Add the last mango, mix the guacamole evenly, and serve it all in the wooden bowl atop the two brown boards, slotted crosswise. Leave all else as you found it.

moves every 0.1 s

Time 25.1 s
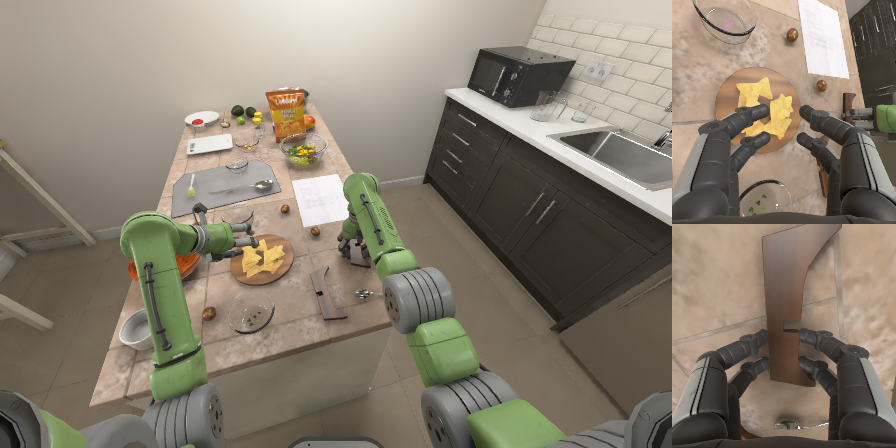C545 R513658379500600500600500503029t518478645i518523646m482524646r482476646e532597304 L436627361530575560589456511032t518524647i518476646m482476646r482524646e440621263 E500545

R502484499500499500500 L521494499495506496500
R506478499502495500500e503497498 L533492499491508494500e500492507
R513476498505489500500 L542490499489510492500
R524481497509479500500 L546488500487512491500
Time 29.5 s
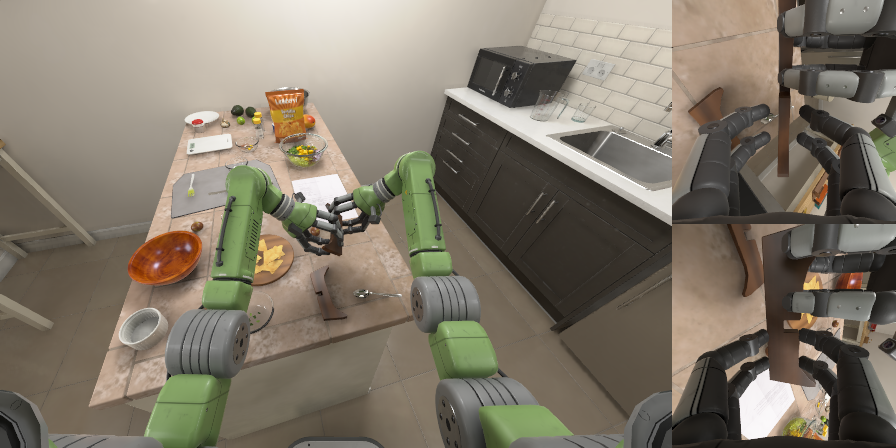C545 R499625379429571500429429499029t518478645i518523645m482524646r482476646e545604305 L495625360571571498571429500032t518524647i518476646m482476646r482524646e449600287 E500545

L503503499
hold
hold
hold
L500499498
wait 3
Lt500495500i500505500m500505500r500495500
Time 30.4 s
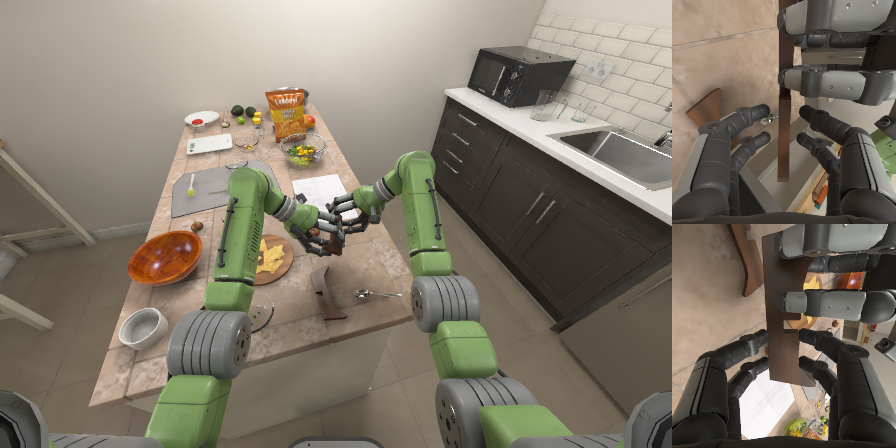C545 R499625379429571500429429499029t518478645i518523645m482524646r482476646e545604305 L496625360571571498571429500032t518524647i518476646m482476646r482524646e450601287 E500545

hold
L500499498t500495500
Lt500495500i500505500m500505500r500495500
Lt500495500i500505500m500505500r500495500
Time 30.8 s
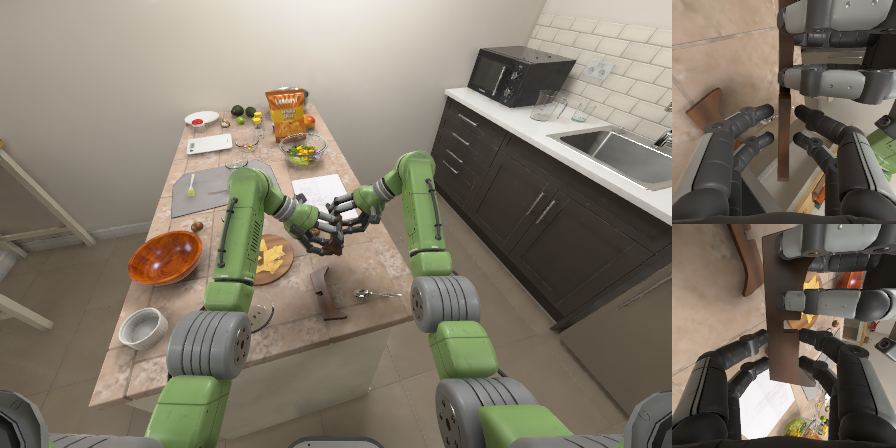C545 R499625379429571500429429499029t518478645i518523645m482524646r482476646e545604305 L496625360571571498571429500021t518518647i518481646m482481646r482519646e449601286 E500545

L500499499t500495500i500505500m500505500
Lt500495500i500505500m500505500r500495500
Lt500495500i500505500m500505500r500495500
Lt500495500i500505500m500505500r500495500
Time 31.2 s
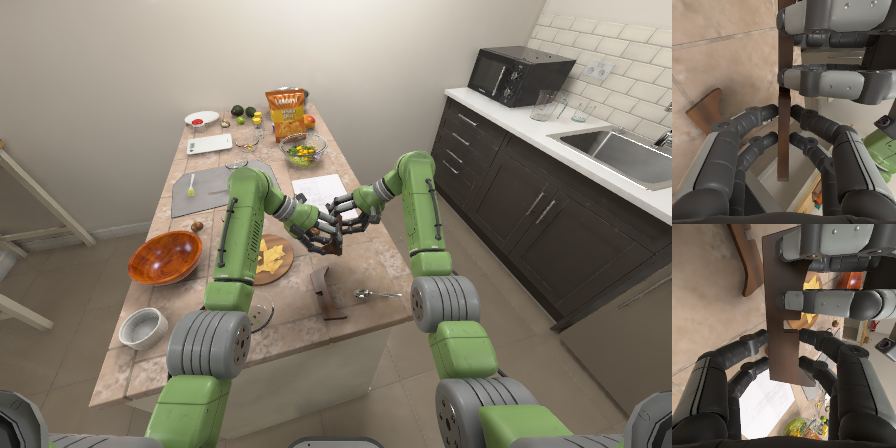C545 R499625379429571499429429499029t518477645i518523645m482524646r482476646e545604305 L496625360571571498571429500010t518512647i518487647m482487647r482513647e450601286 E500545

Lt500501500i500500499m500501500r500495500
Lt500488494i500517492m500517492r500484492
Lt500477487i500532481m500532481r500469481
Lt500469480i500542470m500543469r500459470
Lt500470481i500541471m500542470
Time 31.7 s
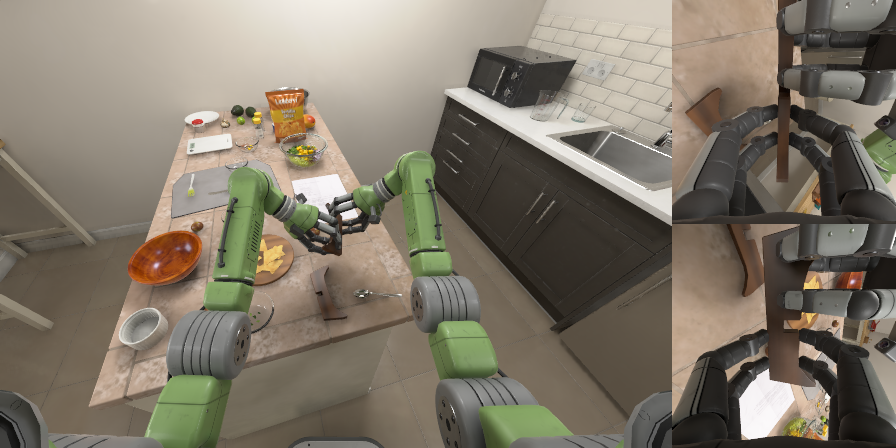C545 R499625379429571500429429499029t518478645i518523646m482524646r482476646e545604305 L496625360571571498571429500005t518510646i518489646m482489646r482510646e450601286 E500545

Lm500541471r500461472
Lt500471482
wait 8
Rt500514495i500478492m500477492r500522492
Rt500499500i500499500m500499500r500501500
Ri500501500m500501500r500499500
Rt500499500i500501500m500501500r500499500
Rt500499500i500501500m500501500r500499500
Rt500498500i500502500m500502500r500498500
Rt500491500i500509500m500509500r500492500
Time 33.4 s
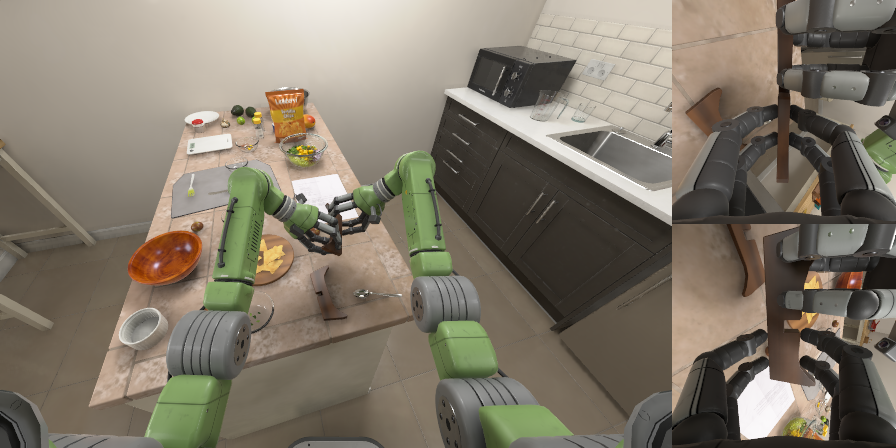C545 R499625379429571499429429499037t519474646i518527646m482527646r482473646e545604305 L496625360571571498571429500005t518510646i518489646m482489646r482510646e450601286 E500545

Rt500491501i500510500m500509500r500492500
Ri500507500m500506500
hold
hold
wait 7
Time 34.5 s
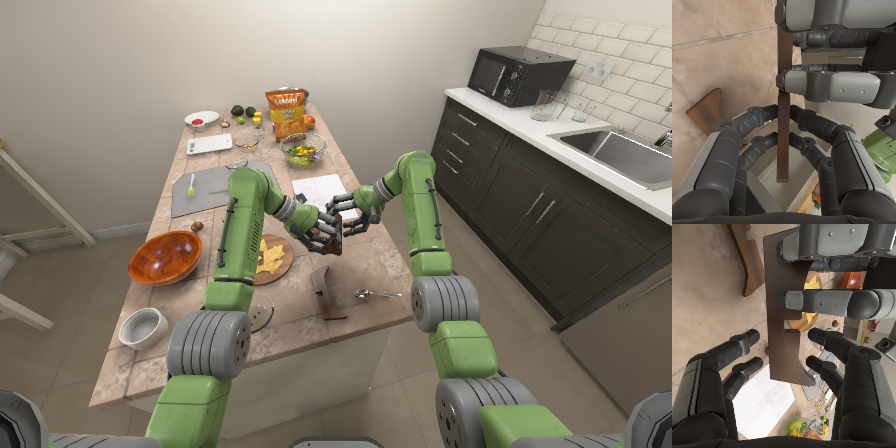C545 R499625379429571499429429499053t519466647i518535646m482534646r482465646e545604305 L496625360571571498571429500005t518510646i518489646m482489646r482510646e450601286 E500545

R505494499
R511488499
R519482499e509494506 L500498499e500499502
R526479499500501500500 L499498499501501500500
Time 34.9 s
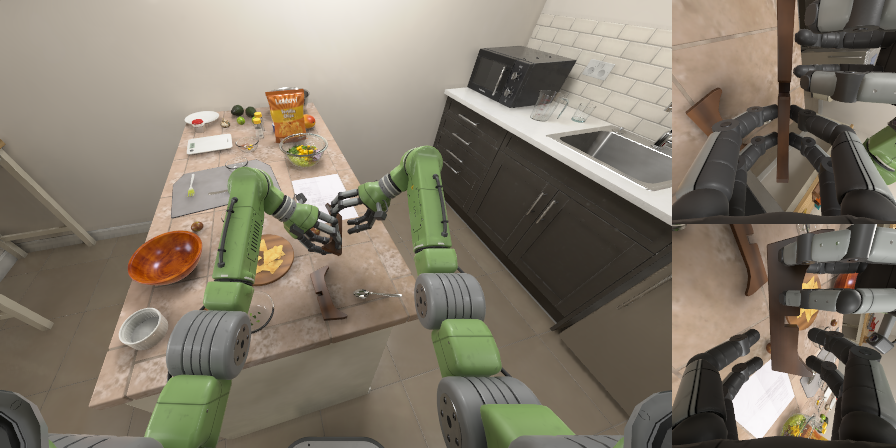C545 R504621379429571500429429499053t519466647i518535646m482534646r482465646e548602306 L496624360571571498571429500005t518510646i518489646m482489646r482510646e450600287 E500545

R534485503500504500500 L499501500504505502500
R541494505500507500500 L499503502509510504500
R544499506500509500500 L500507506516517508500
R543500506500509500500 L499510509521523511500
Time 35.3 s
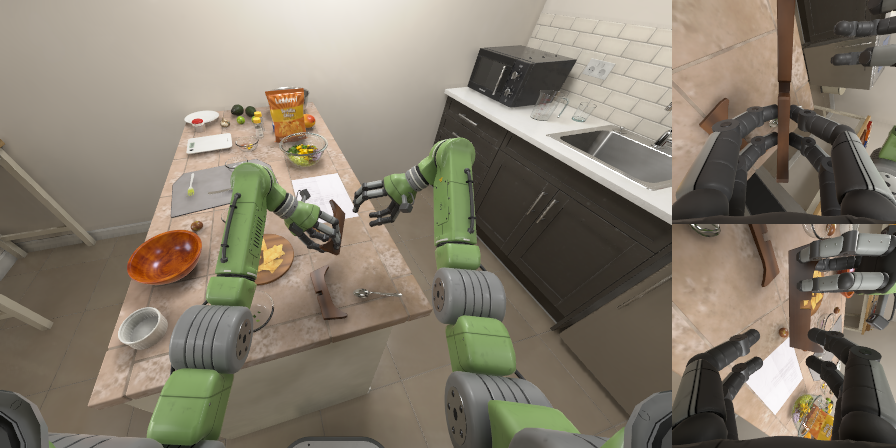C545 R520617382429571506430429506053t519466647i518535646m482534646r482465646e555599305 L495626362566575497573435480005t518510646i518489646m482489646r482510646e451600289 E500545

R535500505500507500500 L499512509522527512500
R524499504500505499500 L499512509521529512500
R512499501500503499500 L498512509519530512500
R503499499 L497512509518531513500
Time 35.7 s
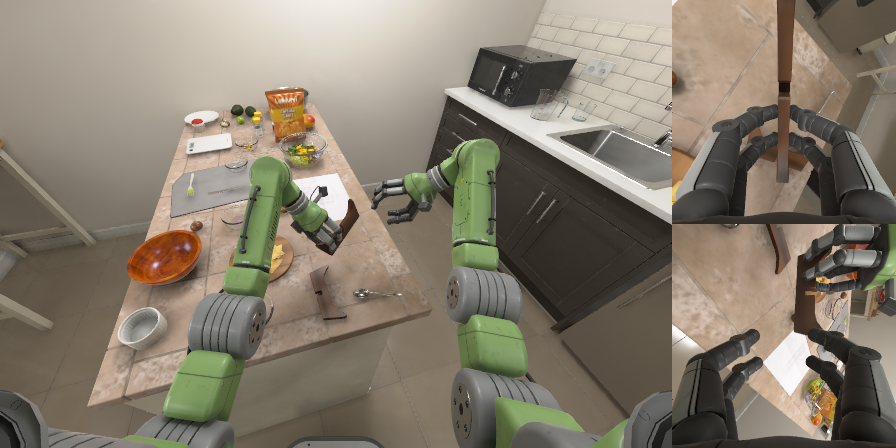C545 R531617384430571512430429512053t519466647i518535646m482534646r482465646e560599305 L494632366550587497563461433005t518510646i518489646m482489646r482510646e454601295 E500545

L498512509517532512500
L499512509515532512500
L499512509513533512500
L499512509512534512500
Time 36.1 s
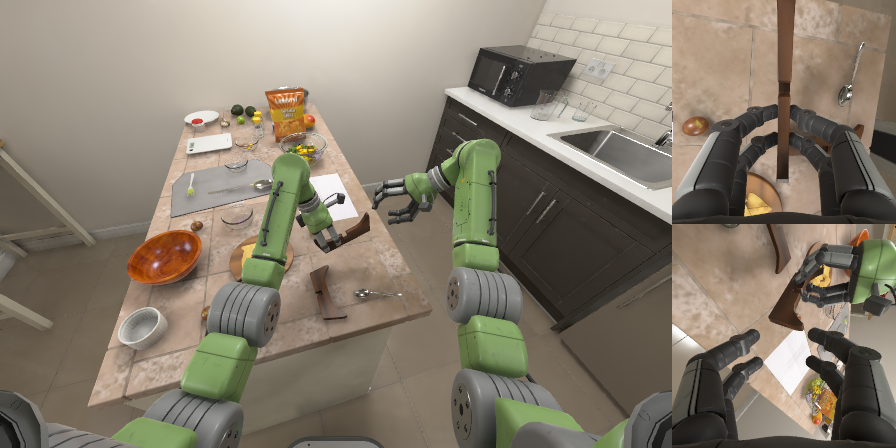C545 R531617384431571512430430512053t519466647i518535646m482534646r482465646e560599305 L493638371531595497527488404005t518510646i518489646m482489646r482510646e460602300 E500545

L499512509510534512500
L499512509508534512500
L498512509507535512500
L498512508505534512500
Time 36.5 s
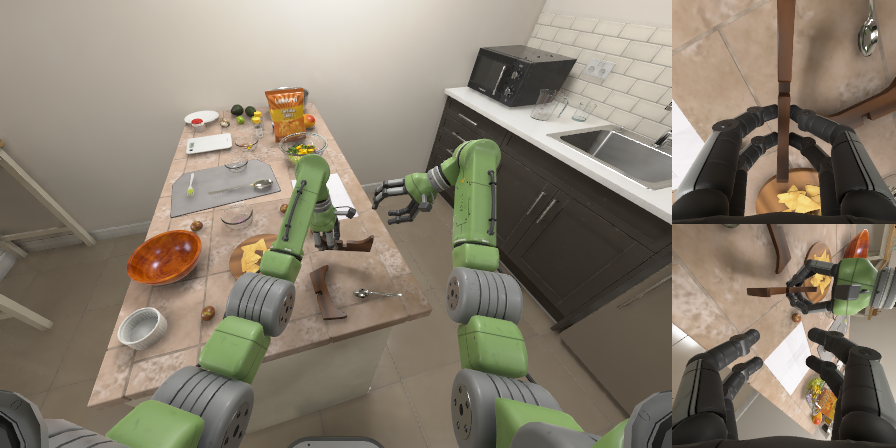C545 R531617384431571512430430512053t519466647i518535646m482534646r482465646e560599305 L492644375512599498476501403005t518510646i518489646m482489646r482510646e465603305 E500545

L499509506503528510500
L499506504502520507500
L499503502502511504500
L499500499
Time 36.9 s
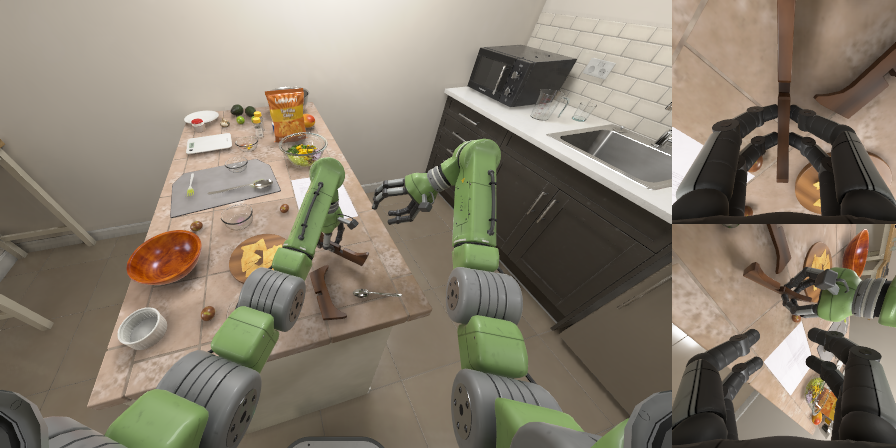C545 R531617384431571512430430512053t519466647i518535646m482534646r482465646e560599305 L492648378500600499447499415005t518510646i518489646m482489646r482510646e469604307 E500545

hold
hold
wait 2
R499499499
R498499499
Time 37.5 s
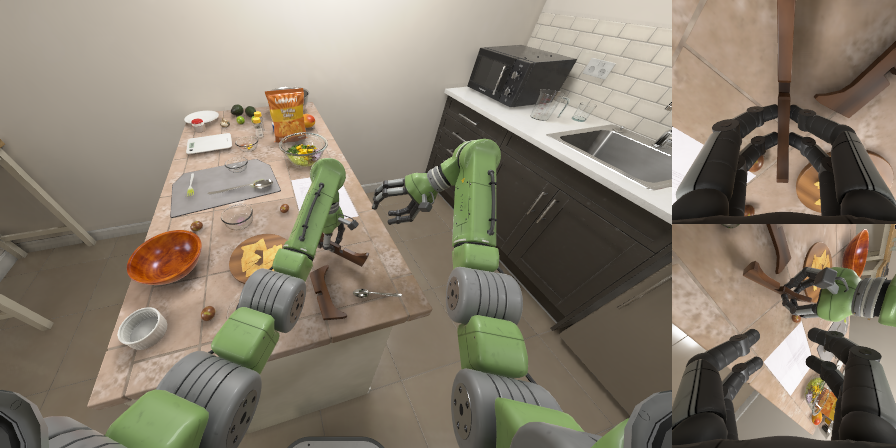C545 R531617384431571512430430512053t519466647i518535646m482534646r482465646e560599305 L492648378500600499446499416005t518510646i518489646m482489646r482510646e469604307 E500545

hold
hold
hold
L499502499
L499506499
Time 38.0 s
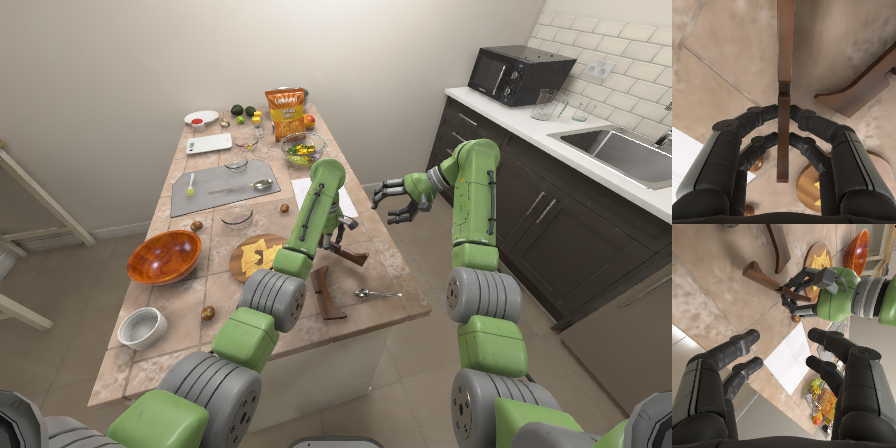C545 R531617384431571512430430512053t519466647i518535646m482534646r482465646e560599305 L492648378500600499446499416005t518510646i518489646m482489646r482510646e469604307 E500545

L498509499
L498510499499500500500
L498509499
L499506499
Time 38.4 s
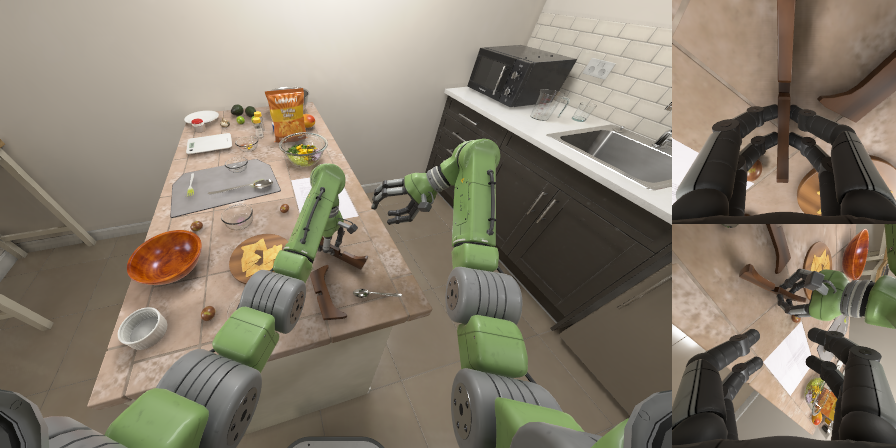C545 R531617384431571512430430512053t519466647i518535646m482534646r482465646e560599305 L491652378500600498447498416005t518510646i518489646m482489646r482510646e469606307 E500545

L499505498
L499502498
L499501498
hold
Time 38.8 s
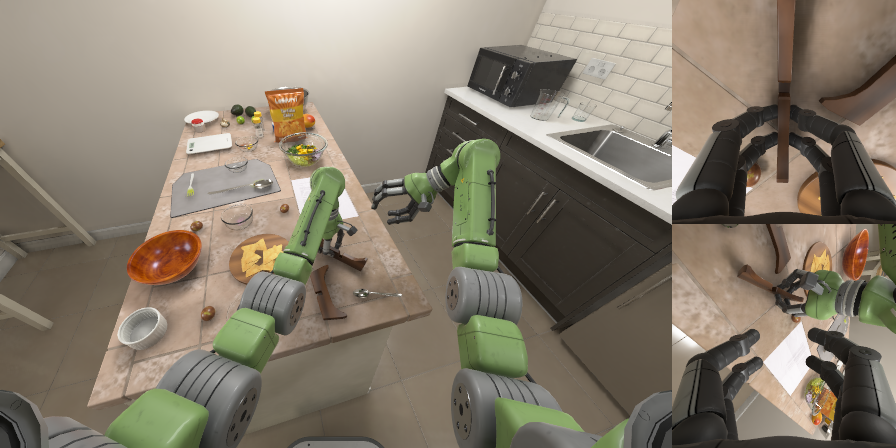C545 R531617384431571512430430512053t519466647i518535646m482534646r482465646e560599305 L491654378500600498447498415005t518510646i518489646m482489646r482510646e469607307 E500545

hold
Lt500478488i500532481m500533479r500468480
Lt500492497i500512495m500513495r500488495
Lt500501500i500500501m500500501r500501500
Lt500501500i500499500m500499500
Lt500501500i500499500m500498500r500501500
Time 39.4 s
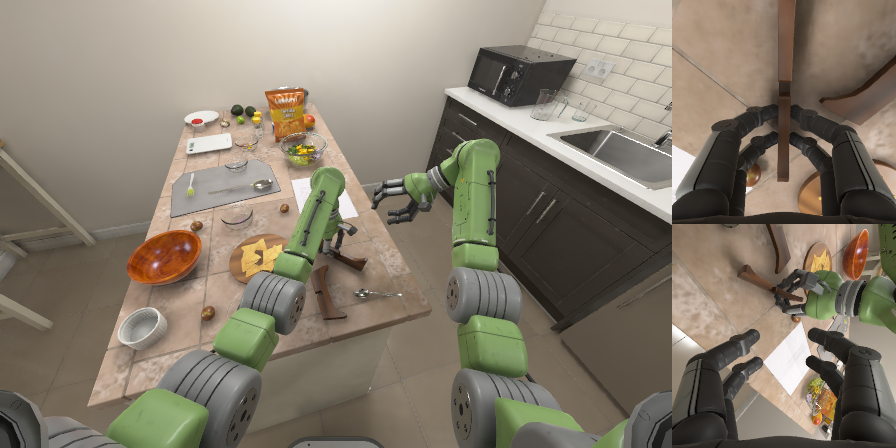C545 R531617384431571512430430512053t519466647i518535646m482534646r482465646e560599305 L492654378500600498447498416009t518513646i518487647m482487647r482513646e469607307 E500545

Lt500501499i500498499m500498499r500501499
Lt500505499i500495499m500495499r500505499
Lt500513500i500487500m500488500r500513500
Lt500511501i500490501m500490501r500511501
